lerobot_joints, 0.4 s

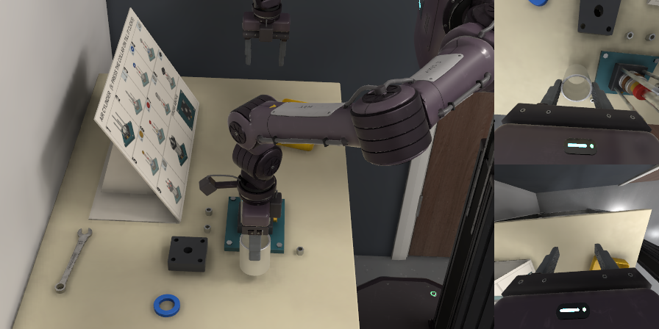R joints 98 62 -124 103 -63 -2 -140, 435 -326 946, 0 0 -100, -100 0 0, 69. L joints 97 56 -123 104 -62 -3 -44, 436 289 941, -1 0 -100, 1 -100 0, 57. Torso joints 850. Base. Camera 424 1305 1995, 2 -76 -65, -100 -4 2
{"right_j1.pos": 98.1, "right_j2.pos": 61.6, "right_j3.pos": -124.0, "right_j4.pos": 103.3, "right_j5.pos": -62.6, "right_j6.pos": -2.4, "right_j7.pos": -140.2, "right_grip.pos": 63, "left_j1.pos": 96.6, "left_j2.pos": 55.9, "left_j3.pos": -123.3, "left_j4.pos": 103.9, "left_j5.pos": -62.2, "left_j6.pos": -2.7, "left_j7.pos": -43.5, "left_grip.pos": 52, "t1.pos": 850.1, "forward.pos": 0.0, "left.pos": 0.0, "turn_left.pos": 0.0}

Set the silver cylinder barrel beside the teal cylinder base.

{"right_j1.pos": 98.2, "right_j2.pos": 61.6, "right_j3.pos": -124.0, "right_j4.pos": 103.3, "right_j5.pos": -62.7, "right_j6.pos": -2.3, "right_j7.pos": -140.2, "right_grip.pos": 63, "left_j1.pos": 92.8, "left_j2.pos": 54.6, "left_j3.pos": -124.0, "left_j4.pos": 101.5, "left_j5.pos": -58.3, "left_j6.pos": -4.8, "left_j7.pos": -44.6, "left_grip.pos": 73, "t1.pos": 850.0, "forward.pos": -0.1, "left.pos": -0.1, "turn_left.pos": 0.0}
